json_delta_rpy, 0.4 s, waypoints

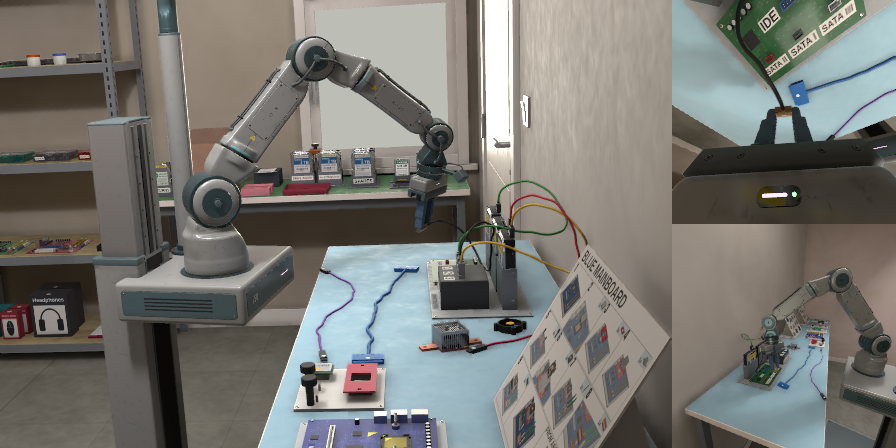R 479 308 118, -19 8 -98, -35 -94 -1, 22. Base. Camera 810 -1696 571, -26 94 -22, 97 25 -5

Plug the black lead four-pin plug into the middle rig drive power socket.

{"arm": {"position": {"x": 81.0, "y": -42.9, "z": 45.6}, "rotation": {"roll": -9.7, "pitch": -23.3, "yaw": 15.5}, "grip": 0.00}, "base": {"forward": -0.1, "left": 0.0, "turn_left": 0.0}}
